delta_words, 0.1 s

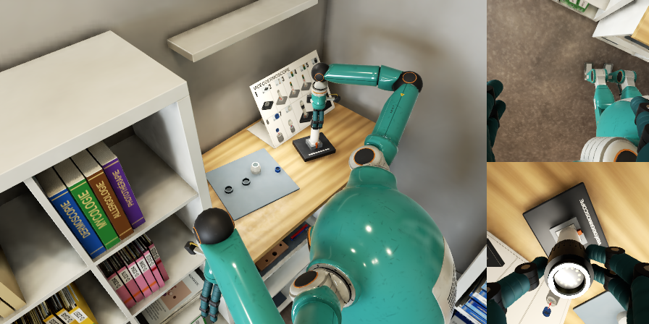R 244 965 1162, 1 100 0, -6 0 -100, 37, tips 0 -28 145, 12 26 147, -12 27 147. L -88 775 369, 0 100 1, 48 -1 88, 126, tips 0 75 145, 12 -74 147, -12 -74 147. Base. Camera 1120, -4 71 70, 100 6 0

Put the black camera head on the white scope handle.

R down 1 cw 22 close 15t500504499i500498500m500498500 L right 0 B500500500
